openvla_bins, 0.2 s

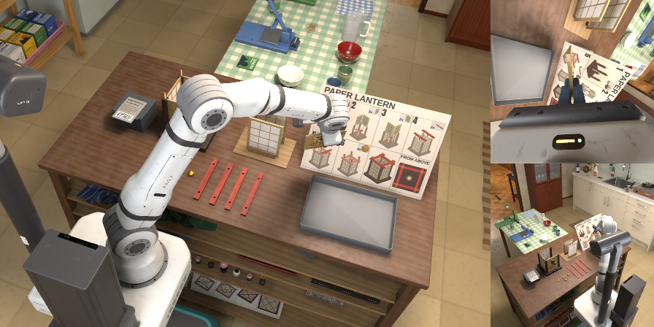R 237 -84 1409, 7 21 97, -14 -96 22, 4. Base. Camera 1282, 6 -64 -76

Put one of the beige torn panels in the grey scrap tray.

161 155 125 143 138 154 0 128 128 128
